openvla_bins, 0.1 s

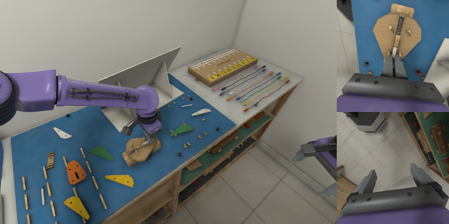R 419 183 484, 0 70 72, -16 -71 69, 94. L -69 105 652, 0 70 72, -59 -58 56, 9. Base. Camera 622, 0 -69 -72

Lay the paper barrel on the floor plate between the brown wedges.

128 128 128 128 128 128 255 129 128 129 128 128 128 16 128 128 128
